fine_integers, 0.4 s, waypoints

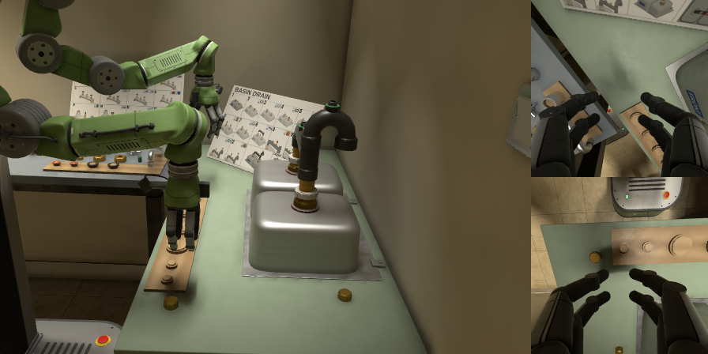R 458 -189 127, 0 0 -100, 1 100 0, 28, tips 18 -22 146, 18 22 147, -18 22 147, -18 -22 147. L 437 404 185, 0 0 -100, 83 -56 0, 58, tips 19 37 146, 18 -37 146, -18 -37 147, -18 37 147. Base. Camera 592 -1051 637, 3 92 -38, 100 -2 5
45842,-18943,12661,-232,-31384,-34,2784,1840,-2200,14628,1842,2184,14668,-1842,2205,14672,-1842,-2195,14676,43744,40428,18529,27715,14757,27,5812,1873,3695,14629,1842,-3717,14639,-1842,-3718,14698,-1842,3677,14658,0,0,0

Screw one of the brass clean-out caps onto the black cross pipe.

43955,-25011,4686,-98,-31424,-51,2819,1840,-2209,14633,1842,2216,14676,-1842,2225,14690,-1842,-2230,14685,43805,40390,18517,27723,14760,15,5804,1921,3692,14629,1842,-3697,14640,-1842,-3796,14700,-1842,3707,14661,-5,0,2
